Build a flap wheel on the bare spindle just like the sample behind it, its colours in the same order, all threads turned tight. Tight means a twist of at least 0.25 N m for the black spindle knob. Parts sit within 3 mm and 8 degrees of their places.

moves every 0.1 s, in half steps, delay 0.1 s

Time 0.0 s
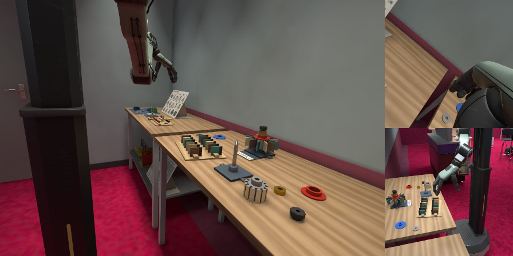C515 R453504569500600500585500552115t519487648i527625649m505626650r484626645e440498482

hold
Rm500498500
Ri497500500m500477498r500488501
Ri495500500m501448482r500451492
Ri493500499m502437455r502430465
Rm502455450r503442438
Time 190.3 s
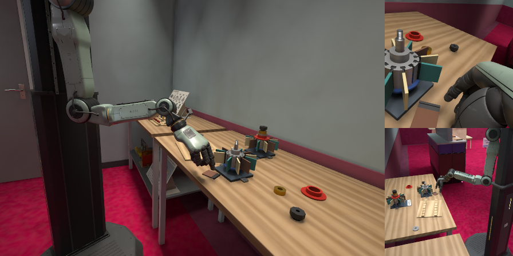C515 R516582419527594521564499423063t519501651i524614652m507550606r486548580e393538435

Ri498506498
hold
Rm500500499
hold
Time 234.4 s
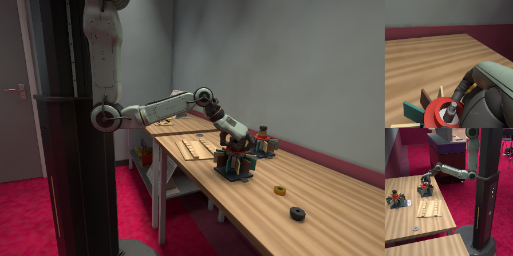C515 R551570429517593532588500453026t522525629i522588630m508554575r486551568e430538409

R500510500
R500510500
R500508500
R500508500
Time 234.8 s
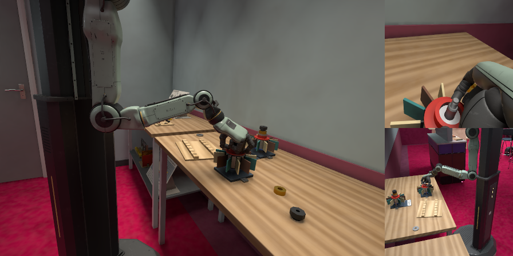C515 R551572429517593532588500453026t522525629i522588630m508554575r486551568e429538409

R500508500
hold
hold
hold
hold
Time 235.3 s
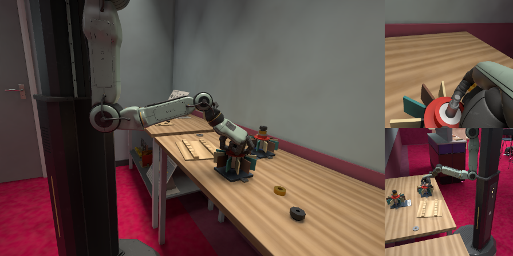C515 R551573429517593532588500453026t522525629i522588630m508554575r486551568e429538409

R500502500
hold
R497502501
hold
R500502500
hold
Rt500507498i501494499
Rt500501500i500499500
Rt500499500i500501500
hold
Rt500499500i500501500
Rt500498500
R498496499t499498501i499501502
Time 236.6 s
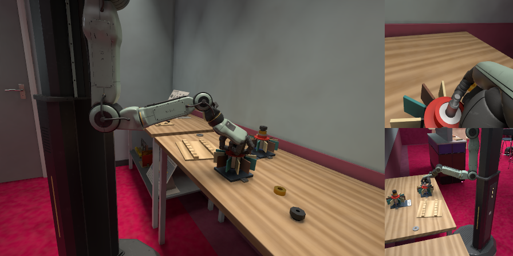C515 R551573429517593532588500453029t523524629i522589630m508554575r486551568e429538409

R495478492i499501502
R491454488
R484430488500498500500
R478424505500494500500i500500499m500499506r500498505
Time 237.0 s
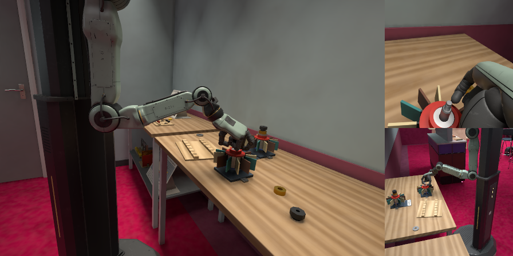C515 R548564427517593532588500453031t522522630i521591632m508554575r486551568e429538409

R474440543499492502500m500499507r500497508
R474466575497488501500m500501508r500497508
R477496593497486501500m500500507r500499506
R481516598499486502500m500500506r500500504
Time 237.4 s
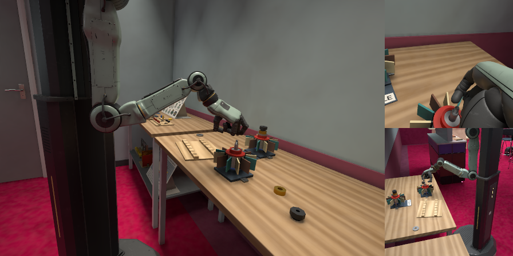C515 R542556441515594531592499460031t522522630i522591631m508553585r487548577e429538408

R484524597499488502500m500499504
R484526597499488502500
R484526597502486501500m500500501r500500501
R484526597502488501500
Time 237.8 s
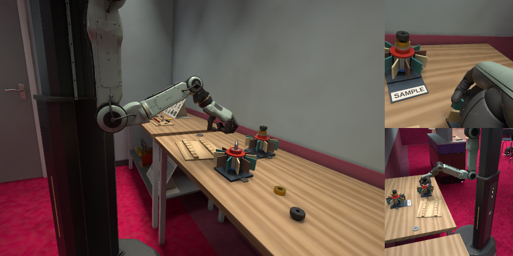C515 R539561463511594531595499469030t522522630i522591631m508552589r487548579e433538409

R485526596500488500500
R483526595499486502500
R484526597499488502500
R484526597500488500500
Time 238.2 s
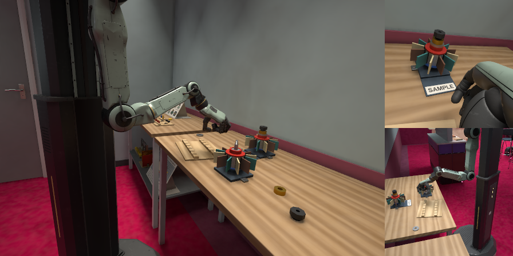C515 R535567485508595531597499477030t522522630i522591631m508553589r487548580e439538414

R482524596500488500500
R483524595500488500500
R483526595500486500500
R484526593499488502500
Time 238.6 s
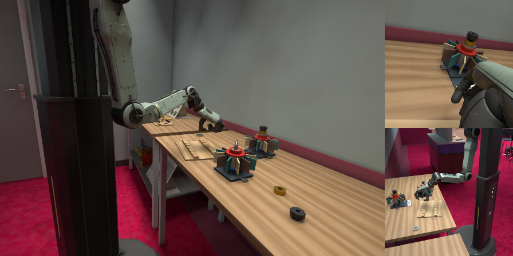C515 R531573506505595530599499487030t522522630i522591631m508553589r487548580e445537423

R485524596499488502500
R484524597500488500500
R483524595500488500500
R484524593500488500500
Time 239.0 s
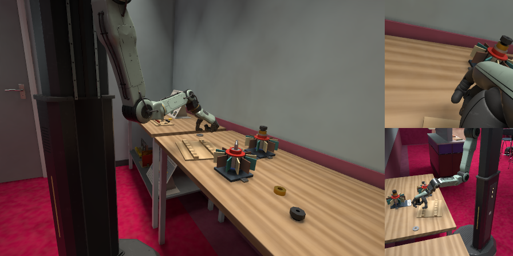C515 R527579528502596529600499495030t522522630i522591631m508553589r487548580e450533436

R483524595500488500500
R483526595500488500500
R485526591498488499500
R486524585498488499500
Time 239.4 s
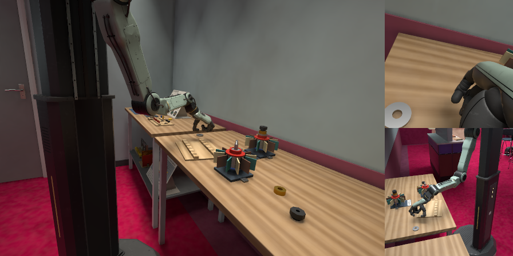C515 R523585549500596527600499505030t522522630i522591631m508553589r487548580e455527451

R487524581500490500500
R488526567500492500500
R491524546500494500500
R496520526
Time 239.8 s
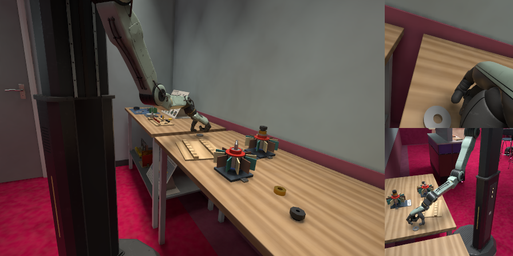C515 R520591564498597526599499511030t522522630i522591631m508553589r487548580e458519464

R501510510
R502502501
hold
hold
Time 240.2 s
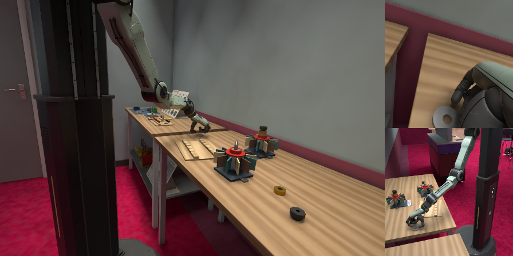C515 R520592565498596527599499511030t522522630i522591631m508553589r487548580e458518466

hold
R500504500
R503508499
R503508499
R501508498
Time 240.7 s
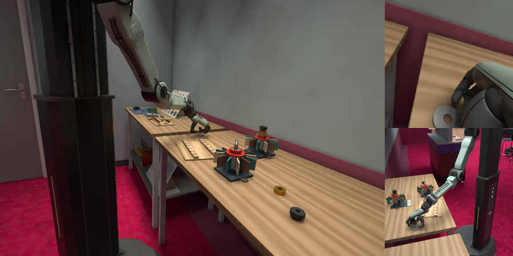C515 R520593566498596527599499511030t522522630i522591631m508553589r487548580e459517467

R500510500
R500510500
R498508499
R498508499
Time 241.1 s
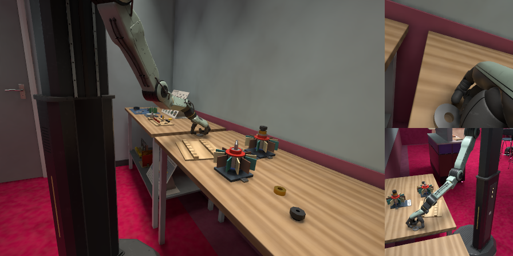C515 R520596566498596527599499511030t522522630i522591631m508553589r487548580e459517467

R500508500
R500508500
hold
R500500500
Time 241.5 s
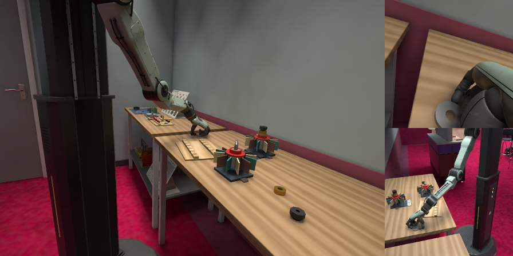C515 R520597566498596527599499511030t522522629i522591631m508553589r487548580e459516468

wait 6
Rt500503499i500496499
Rt501505499i501495499
Ri500500499
Rt500502500i500498499
R499502497t500506499i501493498m500500497r500500497
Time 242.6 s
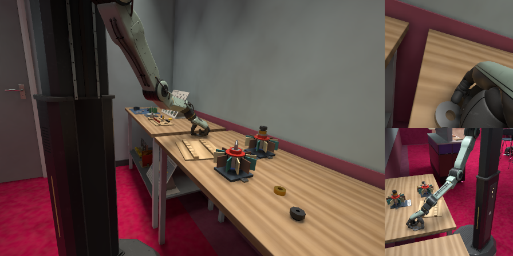C515 R520597566498596527599499511027t522525629i522590630m508553589r487548580e459516468

Rt500510498i502487497m500500496r500500496
R500502500t500511498
R500504500t501513496i502487496m500500496r500500496
R500504500500498500500m500500496
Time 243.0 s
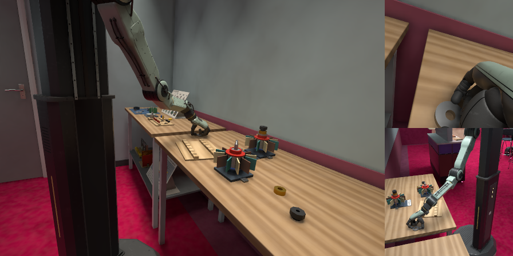C515 R520597565498596527599499511026t522525629i522587630m508553585r487548576e459516468

R500506500m500500496r500500497
R500506500500500500500m500500496r500501497
hold
Rm500500497r500501497
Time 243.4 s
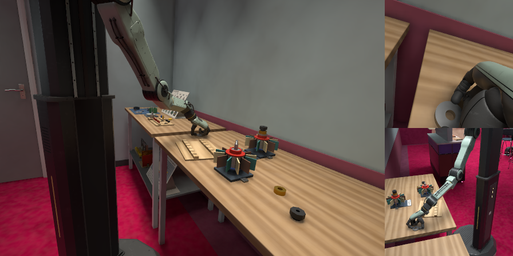C515 R520597565498596527599499512026t522525629i522587630m508553580r487549571e459516468

Rm500501497r500501497
R500500500
hold
R500496500m500500499r500502499
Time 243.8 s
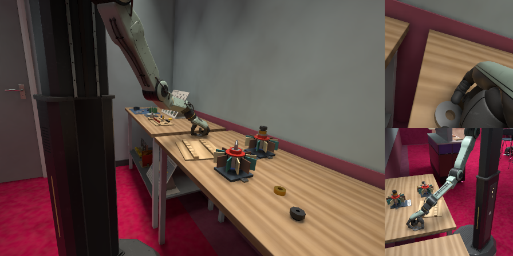C515 R520597565498596527599499512026t522525629i522587630m508554577r486550568e459516468

R498490499
R500482500
R502476492
R504470477
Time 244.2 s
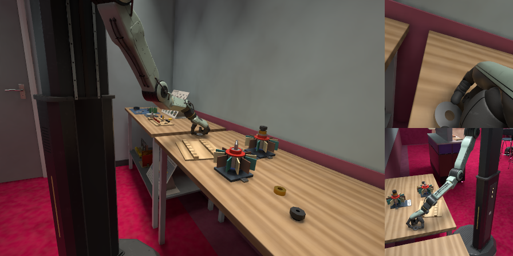C515 R520594565498596527599499512026t522525629i522587630m508554576r486552567e458518466

R510468457
R516470435
R518472420500498500500
R520472412
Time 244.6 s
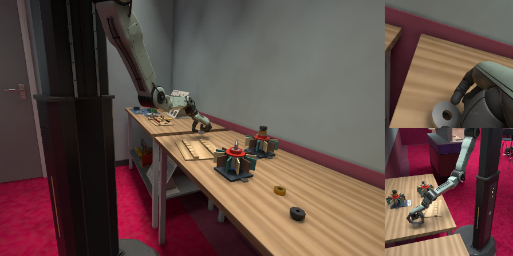C515 R523588554498596527599499512025t522526629i522587630m508554576r486552567e456526452

R522472406500498500500
R524474402500498500500
R522476401500498500500
R522474401
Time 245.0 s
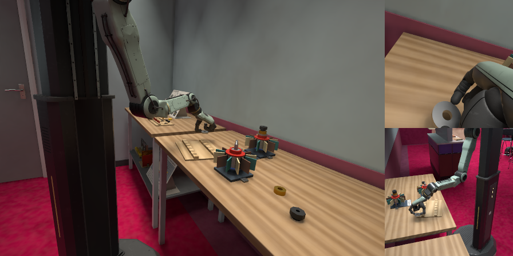C515 R528581530498596527599498514025t522526629i522587630m508554576r486552567e451533435

R524474402499498502500
R524474402
R524476402498498499500
R522474401
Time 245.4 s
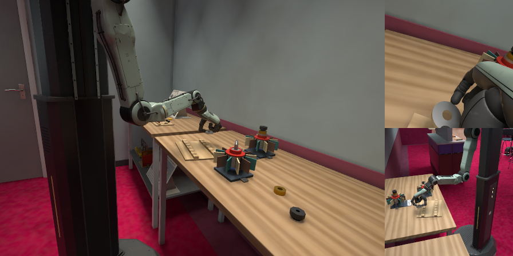C515 R532575511497596527599499515025t522526629i522587630m508554576r486552567e447537423

R522474401500498500500
R524474402
R524474402
R522474401497498501500
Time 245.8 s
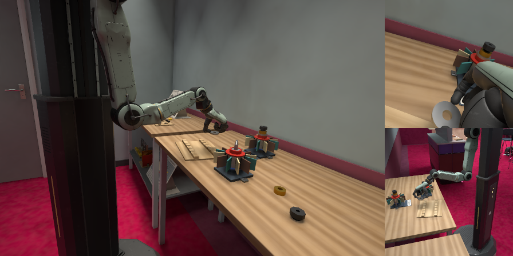C515 R537569489497596528599498517025t522526629i522587630m508554576r486552567e442538415

R522474401
R524474402
R524474402500498500500
R524474402
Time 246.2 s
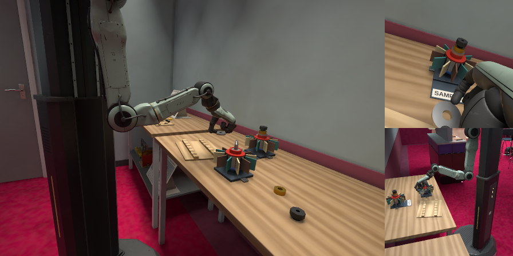C515 R542564467497596527598498518025t522526629i522587630m508554576r486552567e440538411

R524474402
R522476406497498501500
R520478409
R521482415
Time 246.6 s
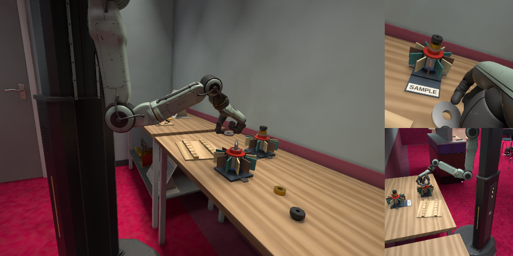C515 R547558445496596527598498520025t522526629i522587630m508554576r486552567e442538410

R519488425
R512498444499500502500
R507504465
R505502484
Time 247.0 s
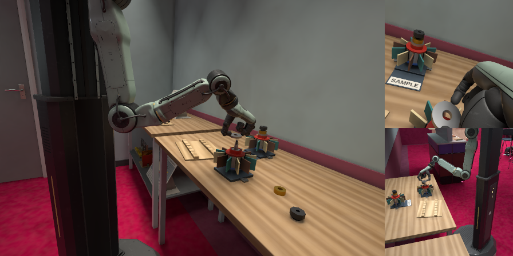C515 R550556430496596527598499520025t522526629i522587630m508554576r486552567e446537409

R502500497
hold
hold
R500500500
R501504498498500499500
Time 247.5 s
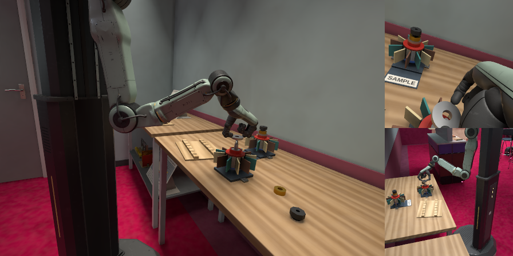C515 R551557429496596527598499520025t522526629i522587630m508554576r486552567e446537409

R502506497496500500500
R502508497
R502508497
R501510498
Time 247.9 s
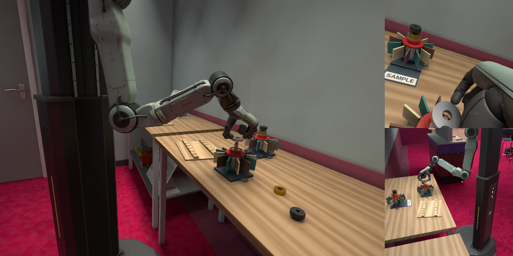C515 R551559429496597525598499520025t522526629i522587630m508554576r486552567e446537409

R500508500
R498508499
R498510499
R500510500
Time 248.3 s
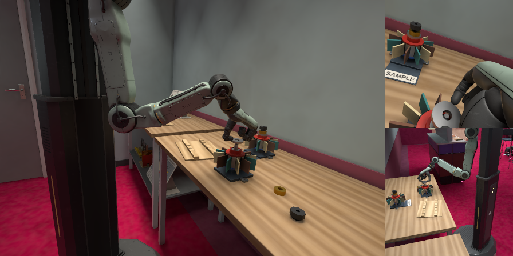C515 R551561428496597525598499520025t522526629i522587630m508554576r486552567e445538409

R500508500
R500508500
R500510500
R500510500
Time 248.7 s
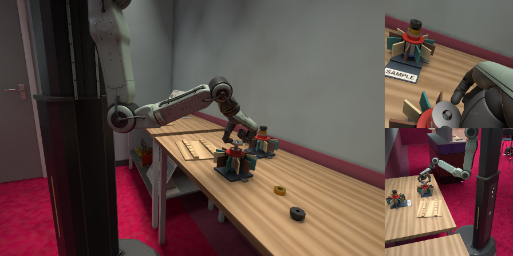C515 R551563428496597525598499520025t522526629i522587630m508554576r486552567e444538409

R500498500
hold
hold
hold
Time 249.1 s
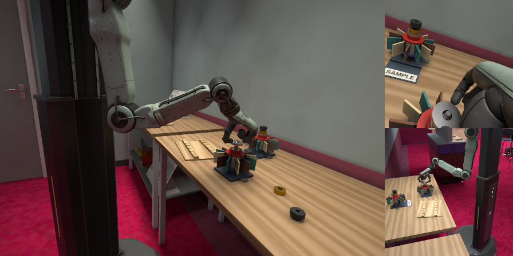C515 R551562428496597525598499520025t522526629i522587630m508554576r486552567e444538409

hold
hold
R500496500
R500492500
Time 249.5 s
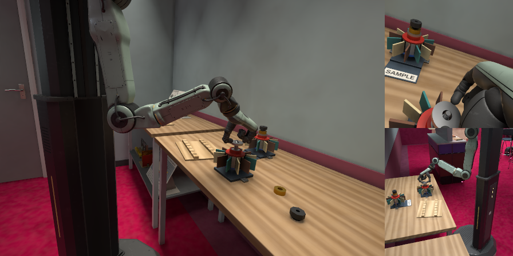C515 R551562428496597525598499520025t522526629i522587630m508554576r486552567e444538409

hold
hold
hold
R500500500497500501500
R500502500496500500500
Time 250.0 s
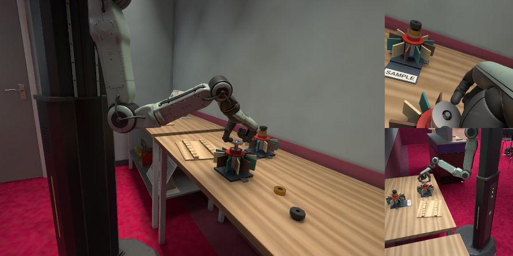C515 R551562428496597525598499520025t522526629i522587630m508554576r486552567e445538409

R500506500496500500500
R499508502
R500508500
R500512500
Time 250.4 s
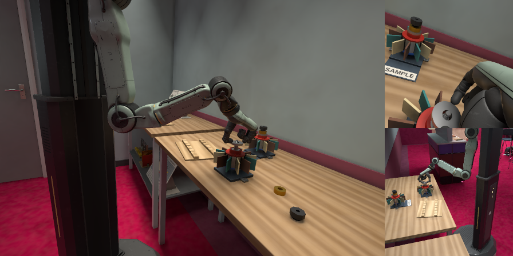C515 R551563428496597522598499520025t522526629i522587630m508554576r486552567e445538409

R500500500
Rt500514496
hold
hold
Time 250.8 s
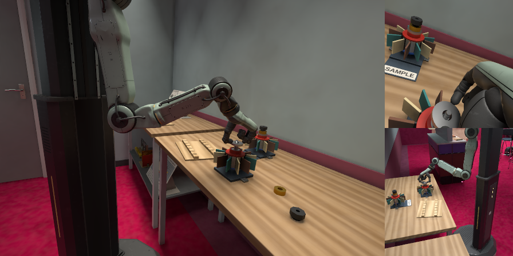C515 R551563428496597522598500520025t522526629i522587630m508554576r486552567e444538409

hold
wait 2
R500500500
R500504500
R500506500
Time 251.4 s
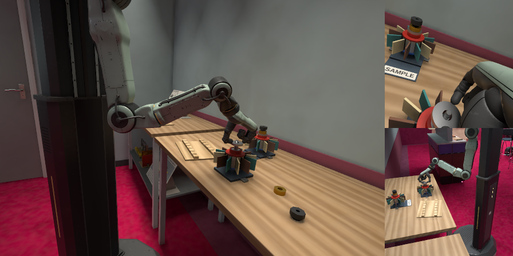C515 R551563428496597522598500520025t522526629i522587630m508554576r486552567e444538409

R500506500
R500504500
R500504500
R500504500
